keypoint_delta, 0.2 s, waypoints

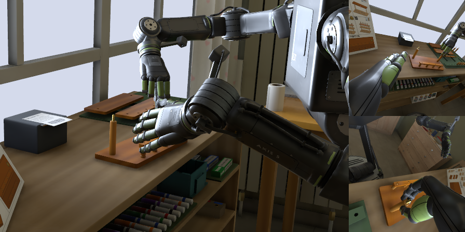R -19 374 1508, 3 100 -5, 28 -6 -96, 9, tips 15 34 124, 24 58 125, 7 58 125, -10 41 58, -21 40 53. L 49 312 1045, 35 58 74, 92 -7 -38, 29, tips 56 -104 74, 27 -143 97, 4 -153 102, -18 -145 97, -39 -122 87. Base. Camera 469, 2 26 97, 100 -6 0

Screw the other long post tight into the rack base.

R505500501504499493482500508t501507498i499496499m500496498r500501498l500501499 L501500500t500500501i500501501m500500501r500500499l500498497 B500500500
